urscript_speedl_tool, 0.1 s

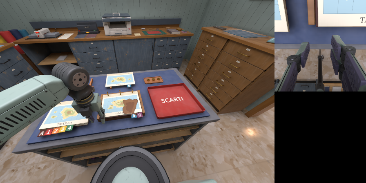R -191 402 219, -1 100 0, 99 1 16, 39. Base. Camera 1350, 0 71 71, 100 0 0

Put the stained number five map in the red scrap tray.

speedl(in_tool([0.010, 0.223, 0.002, 0.02, -0.03, -0.08]), a=5)
rq_move(173)
set_base([0.000, 0.000, 0.00])
